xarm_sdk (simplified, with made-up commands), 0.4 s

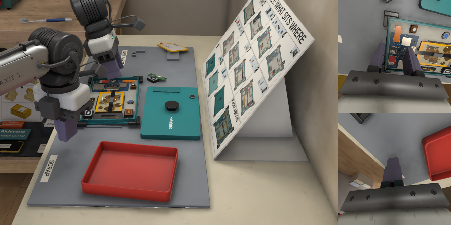R 547 -75 57, 0 -1 -100, 97 -25 0, 0. L 559 220 53, 29 4 -96, 15 -99 0, 39. Base. Camera 850 -690 518, -13 83 -53, 99 16 1
right.set_servo_cartesian([547.3, -74.6, 57.3, 179.8, 0.2, 75.5])
right.set_gripper_position(0)
left.set_servo_cartesian([559.1, 219.7, 52.8, 180.0, -16.9, 8.9])
left.set_gripper_position(355)
base.move(0.0, 0.0, 0.0)

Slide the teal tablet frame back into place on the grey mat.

right.set_servo_cartesian([534.4, -4.0, 45.5, 180.0, 0.1, 86.3])
left.set_servo_cartesian([559.2, 220.1, 52.6, 180.0, -16.9, 8.9])
base.move(0.0, 0.2, 0.0)
